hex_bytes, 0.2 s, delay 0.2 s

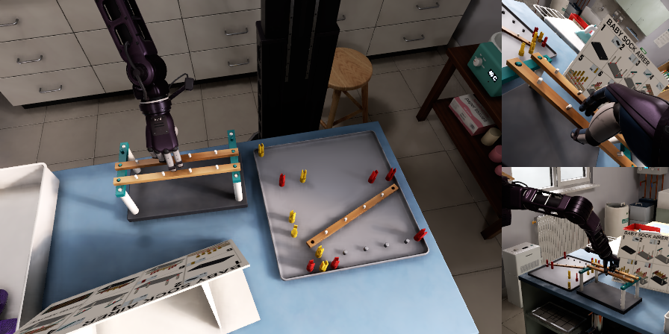R -190 661 448, 2 100 -2, 19 -2 -98, 30, tips 13 18 105, 20 61 106, 5 61 105, -8 34 55, -18 33 50. Base. Camera 809, -2 84 53, 100 3 0

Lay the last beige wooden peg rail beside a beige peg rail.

8528236F17FF8017F39E38008008008008008008007F0806800800800800800800800800800
